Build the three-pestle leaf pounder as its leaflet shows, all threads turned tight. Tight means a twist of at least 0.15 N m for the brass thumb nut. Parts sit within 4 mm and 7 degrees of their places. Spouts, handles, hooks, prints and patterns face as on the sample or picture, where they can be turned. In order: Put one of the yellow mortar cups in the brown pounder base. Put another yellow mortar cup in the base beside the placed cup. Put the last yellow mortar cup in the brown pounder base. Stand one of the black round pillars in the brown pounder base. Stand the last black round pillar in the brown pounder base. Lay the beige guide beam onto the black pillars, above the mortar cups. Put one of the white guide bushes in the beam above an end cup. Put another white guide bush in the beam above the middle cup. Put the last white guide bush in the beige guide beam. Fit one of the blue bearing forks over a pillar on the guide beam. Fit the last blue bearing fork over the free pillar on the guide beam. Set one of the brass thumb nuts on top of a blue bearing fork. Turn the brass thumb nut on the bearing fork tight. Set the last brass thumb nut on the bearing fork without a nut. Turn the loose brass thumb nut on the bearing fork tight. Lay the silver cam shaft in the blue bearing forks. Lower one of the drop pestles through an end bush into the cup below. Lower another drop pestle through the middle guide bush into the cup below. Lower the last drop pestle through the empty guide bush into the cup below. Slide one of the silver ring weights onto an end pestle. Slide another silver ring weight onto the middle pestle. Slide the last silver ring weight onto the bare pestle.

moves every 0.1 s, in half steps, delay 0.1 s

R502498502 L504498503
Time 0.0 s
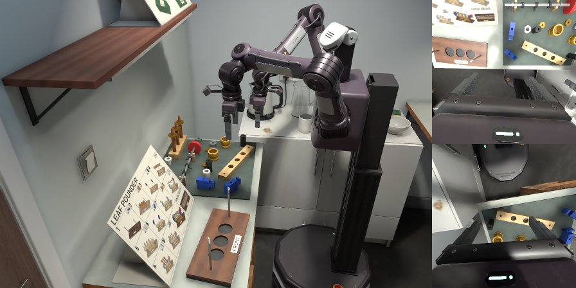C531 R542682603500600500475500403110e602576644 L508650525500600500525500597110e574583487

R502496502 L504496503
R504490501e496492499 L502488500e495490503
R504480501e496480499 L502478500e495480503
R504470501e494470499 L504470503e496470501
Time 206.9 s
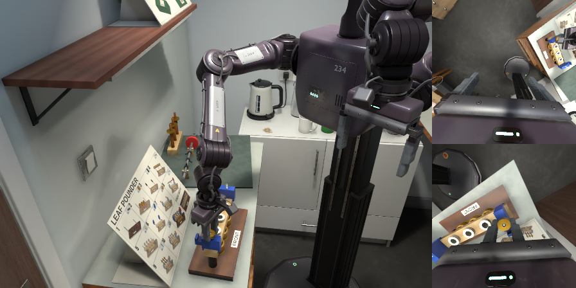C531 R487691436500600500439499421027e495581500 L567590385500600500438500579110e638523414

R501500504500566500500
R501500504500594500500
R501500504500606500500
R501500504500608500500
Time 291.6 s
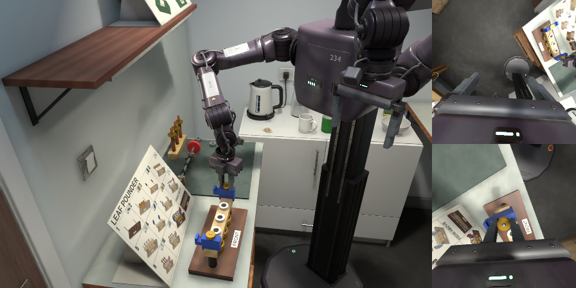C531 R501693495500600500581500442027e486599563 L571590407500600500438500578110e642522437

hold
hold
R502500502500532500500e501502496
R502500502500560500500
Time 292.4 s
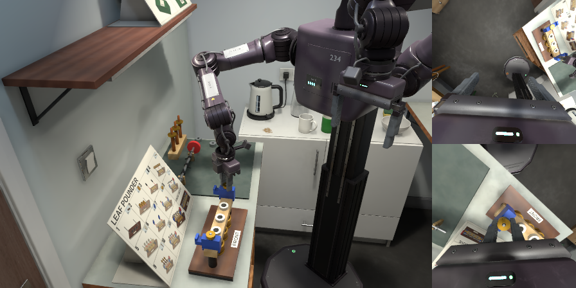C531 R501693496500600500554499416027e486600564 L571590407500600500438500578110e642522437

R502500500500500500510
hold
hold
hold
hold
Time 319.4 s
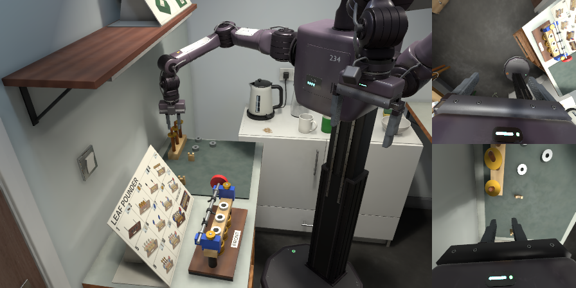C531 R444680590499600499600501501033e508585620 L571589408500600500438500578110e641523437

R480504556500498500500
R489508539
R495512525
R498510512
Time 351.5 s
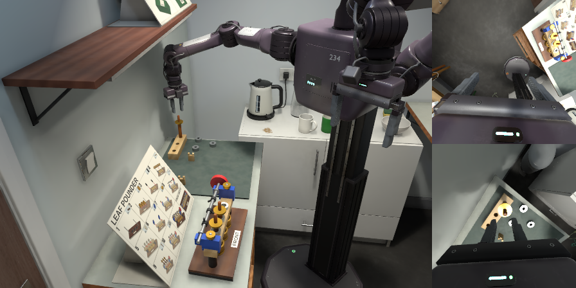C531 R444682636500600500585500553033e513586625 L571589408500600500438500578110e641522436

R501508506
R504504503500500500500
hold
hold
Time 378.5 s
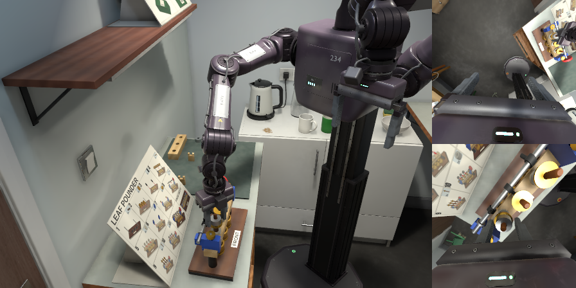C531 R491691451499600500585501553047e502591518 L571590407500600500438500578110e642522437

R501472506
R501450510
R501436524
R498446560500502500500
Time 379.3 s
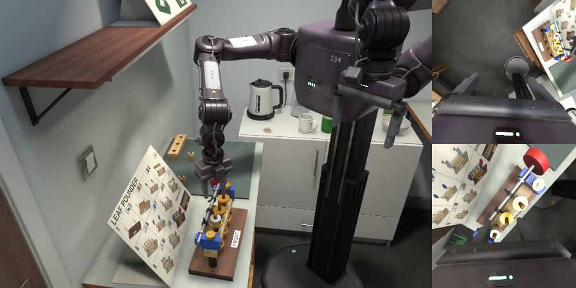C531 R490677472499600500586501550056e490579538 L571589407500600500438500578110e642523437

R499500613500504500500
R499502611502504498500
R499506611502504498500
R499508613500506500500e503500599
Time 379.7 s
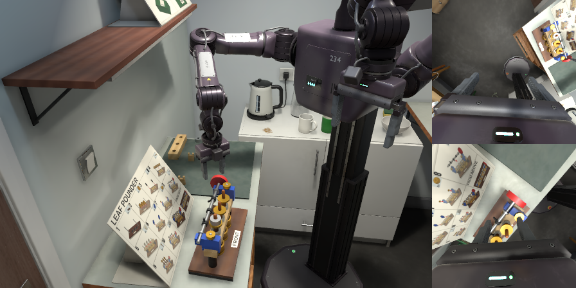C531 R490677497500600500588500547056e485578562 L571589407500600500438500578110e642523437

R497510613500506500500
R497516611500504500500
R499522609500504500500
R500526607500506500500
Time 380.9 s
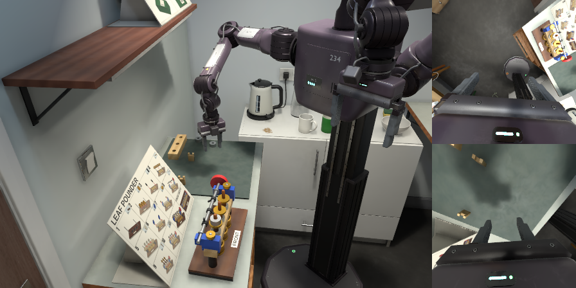C531 R488695568500600500593500537056e512587625 L571589408500600500438500578110e641523437

R500534603502506500500
R498534603500504500500
R498534603500504500500
R500534603500504500500
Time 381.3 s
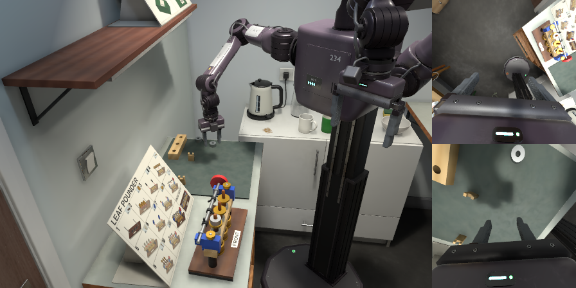C531 R487703591501600500594499533056e525586633 L571589408500600500438500578110e641522437

R500534603500506502500
R500534601500506502500e503488505
R499532593e489486492
R499528579502502500500e476488487
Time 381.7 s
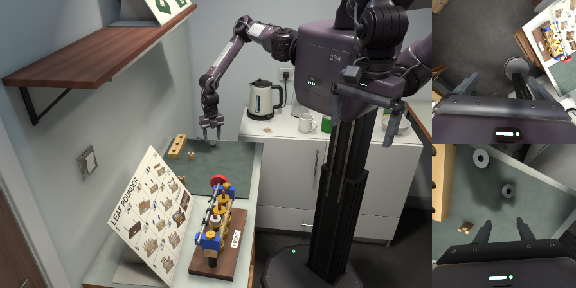C531 R486711614500600500595500530056e530584635 L571589408500600500438500578110e641522437

R500524563e470490484
R500522542e470494484
R503520525e476500487
R502514512e481504489
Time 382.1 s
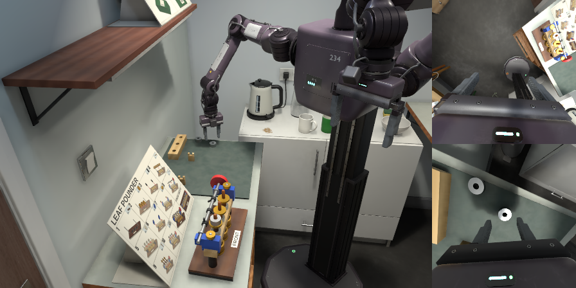C531 R486717626501600500596499529056e524582632 L570589408500600500438500578110e641522437

R503510506e483504490
hold
hold
R502498498
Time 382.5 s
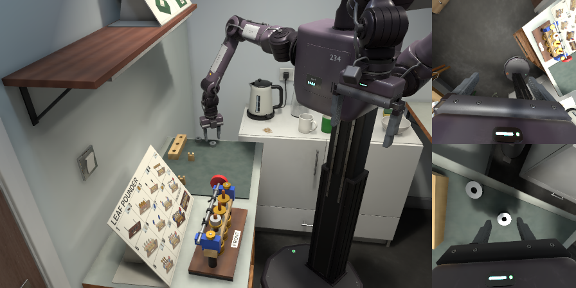C531 R486719627500600500596500529056e521582630 L571589408500600500438500578110e641522437

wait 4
R504500499
R505500495
hold
hold
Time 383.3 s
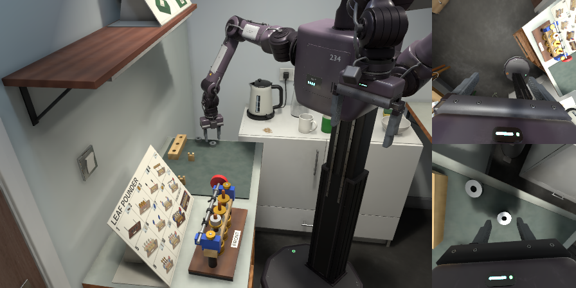C531 R486719627500600500596500529056e521582630 L571589408500600500438500578110e641522437

R504508501498502500500
R504520499
R504528499
R502528498500500502500
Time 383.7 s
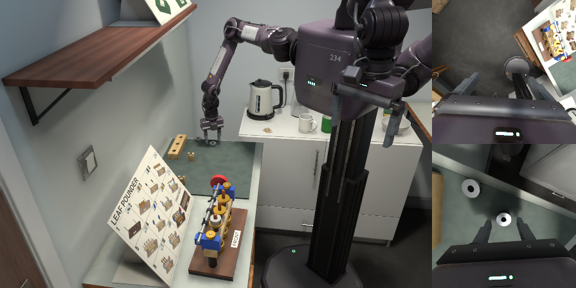C531 R486723626500600499596500528056e519584629 L571589408500600500438500578110e641522437

R502522498
R504514501
R504506501
hold
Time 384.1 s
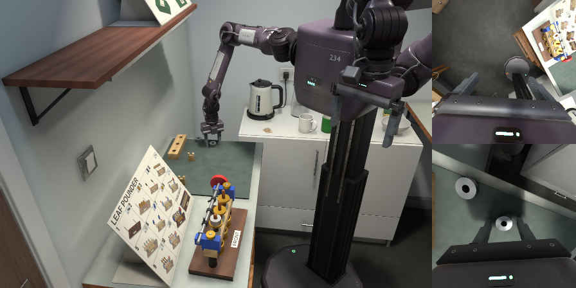C531 R486727626500600499596500528056e514587626 L570589408500600500438500578110e641522437

hold
hold
R502496500500500500474
hold
L504498501
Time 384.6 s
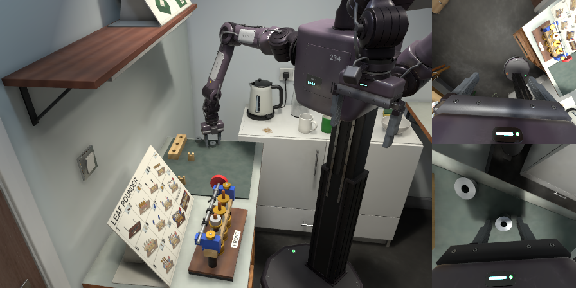C531 R486727626500600499596500528056e514587626 L571589408500600500438500578110e641522437

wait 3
L504500499
hold
hold
R502488498
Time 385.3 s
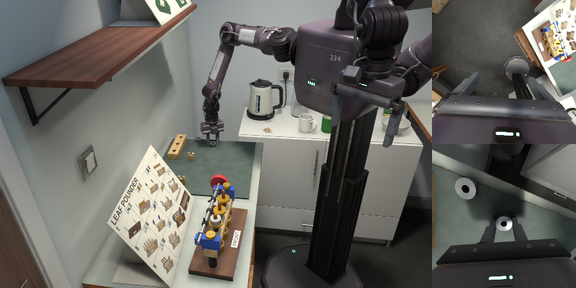C531 R486727626500600499596500528035e514587626 L571589408500600500438500578110e641522437

R503476494
R505462476
R506452454
R506450428500498500500
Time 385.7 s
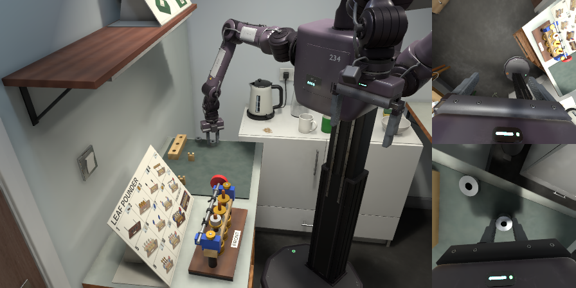C531 R486723624500600499596500528035e518584629 L570589408500600500438501578110e641522437

R506452410500496500500
R505456402500494500500
R508458400500494500500
R508458400500496500500
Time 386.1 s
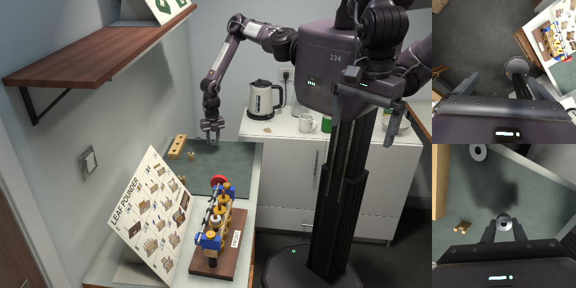C531 R487712606500600500595501531035e523581631 L571589408500600500438500578110e641522437

R508458400500496500500
R508458400500494500500
R510458400500494500500
R510460400500496500500
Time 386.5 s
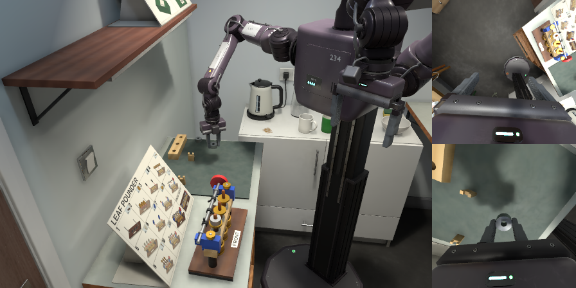C531 R488703584500600500594501535035e519582630 L571589408500600500438500578110e641522437

R508460400500496500500
R508460400500494500500
R508462400500494500500
R508462398
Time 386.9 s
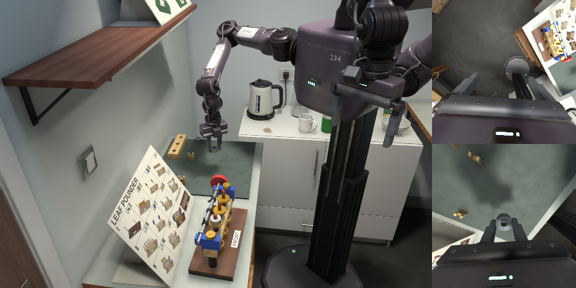C531 R490695562499600500592501538035e510586622 L571589408500600500438500578110e641522437

R508462400498496500500
R508462400500494500500e442510423
R508462400500494500500e443502414
R508464398500494500500e448502406
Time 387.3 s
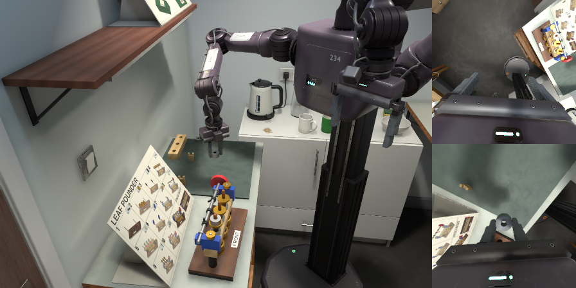C531 R491687540500600500591500542035e497590608 L571589408500600500438500578110e641522437

R510466398e455494403
R508466398500496500500e460474396
R508468396498494500500e467458388
R508474396498494500500e479452386
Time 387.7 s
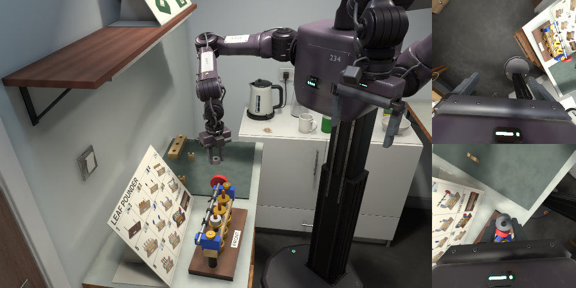C531 R492679517500600500589500545035e487588587 L571589407500600500438500578110e641522437

R508478398500494500500e489466387
R508478398500494500500e499468387
R508478398e509474390
R507480402498496500500e516476397
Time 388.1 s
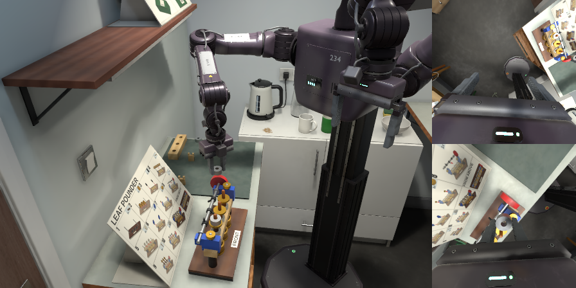C531 R493675494500600500587500549035e485579562 L571589407500600500438500578110e642522437

R508484410498494500500e523478406
R506486424e525484419
R504488440500498502500e523496435
R504494458
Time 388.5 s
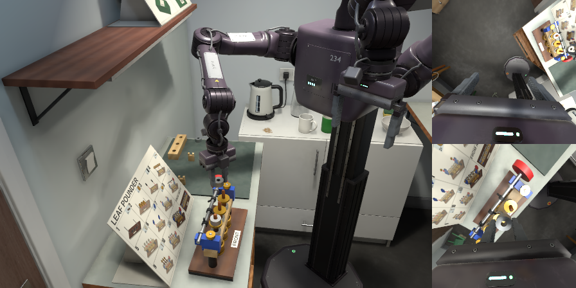C531 R495671473500600500586500552035e489574542 L571590407500600500438500578110e642522437

R504500472
R502504486498500500500
R501506494
hold
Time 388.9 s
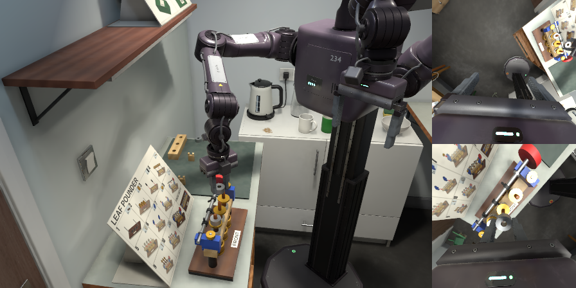C531 R495671465500600500585500552035e492575535 L571589407500600500438500578110e642522437

R500500502
hold
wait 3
R499498506
R497498508
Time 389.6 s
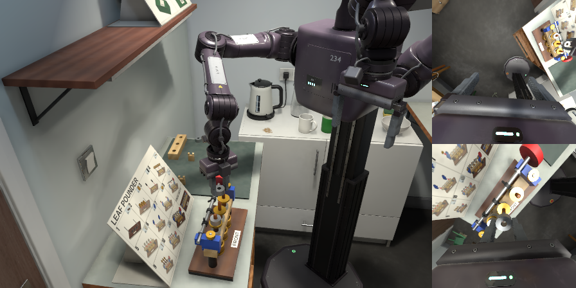C531 R495672465500600499585500552035e492575535 L571589407500600500438500578110e642522437

hold
hold
hold
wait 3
R501508504
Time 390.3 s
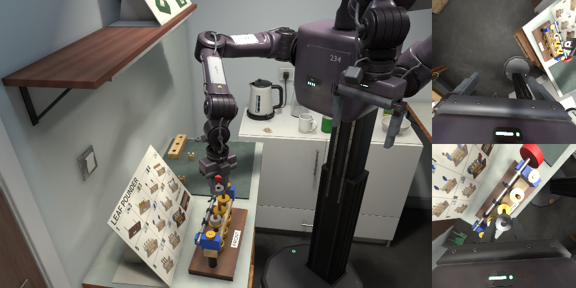C531 R494672465500600499585500552035e492575535 L571589407500600500438500578110e642522437

R501518504
R501530504
R502538502
R502532502
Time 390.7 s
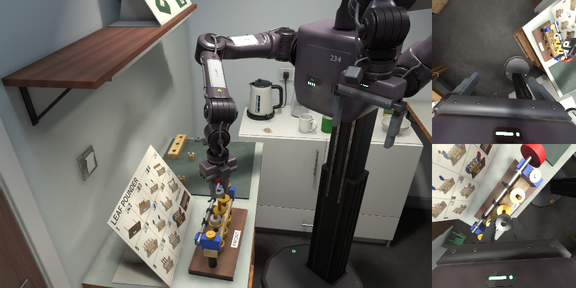C531 R495676465500600500585500552035e492578534 L571589407500600500438500578110e642522437

R501522504
R501514504
R502512502
R502520502
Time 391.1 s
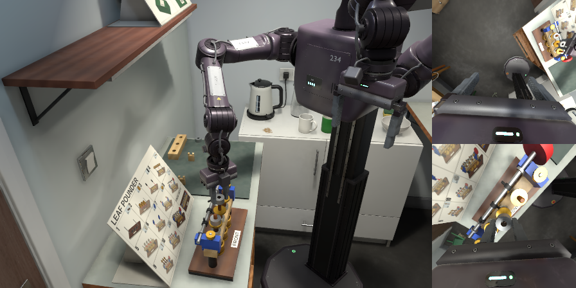C531 R495682465500600500585500552035e492581533 L571589407500600500438500578110e642522437

R501528504
R499528504
R499524504
R501516504
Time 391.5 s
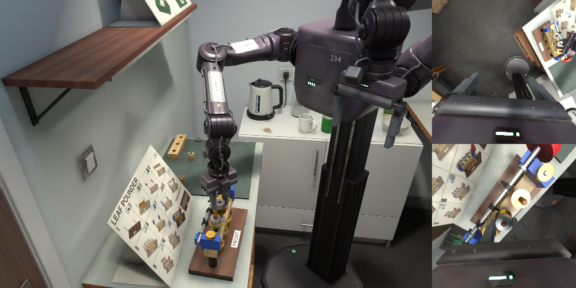C531 R495688465500600500585500552035e492584532 L571589407500600500438500578110e642522437

R502508502
hold
R501500504
hold
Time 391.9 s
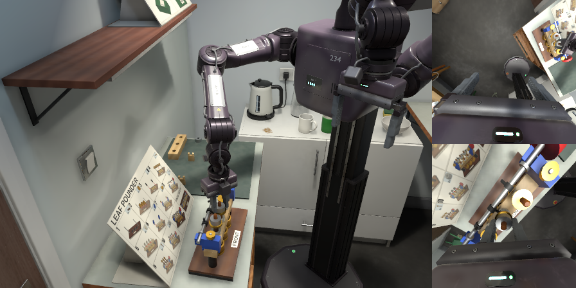C531 R495691465500600499585500552035e493586532 L571589407500600500438500578110e642522437

hold
R499500504500500500512
hold
hold
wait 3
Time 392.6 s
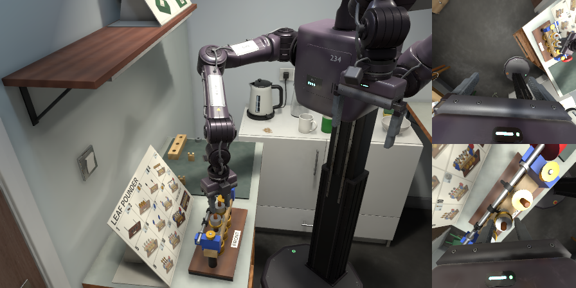C531 R495691465500600499585500552047e493586532 L571589407500600500438500578110e642522437

hold
hold
R502486502500500500509
R501472504
R498450512e495468509
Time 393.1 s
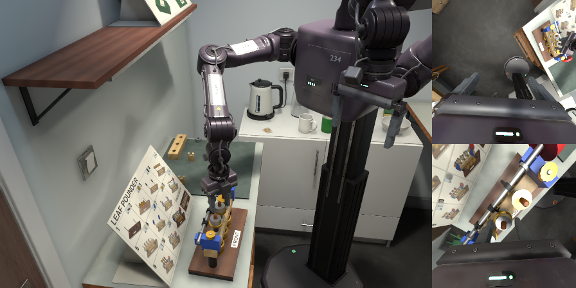C531 R495689465500600500585500552047e493586532 L571589407500600500438500578110e642522437

R496436526e488458527
R492450559e478466556
R487474595e473478581
R483488611
